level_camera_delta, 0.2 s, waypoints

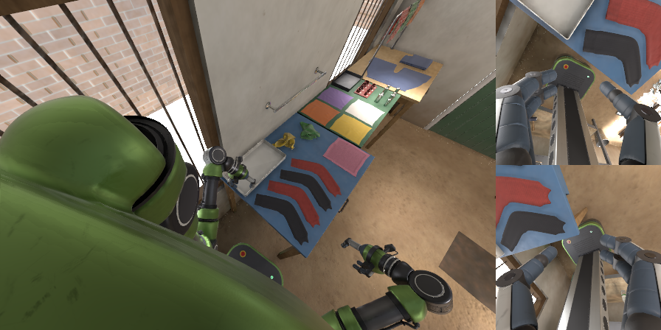R 403 728 47, -9 98 15, 50 18 -85, 59, tips 0 -38 145, 12 37 146, -12 37 146. L -22 729 347, 17 98 -4, 97 -17 -19, 59, tips 0 39 146, 12 -37 146, -12 -37 146. Base. Head 35 58. Camera 1751, 0 84 53, 100 0 0

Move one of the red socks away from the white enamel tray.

R501500500500500500501t500500500i500500500m500500500 L501500500500500500501t500500499i500500500m500500500 B526548461
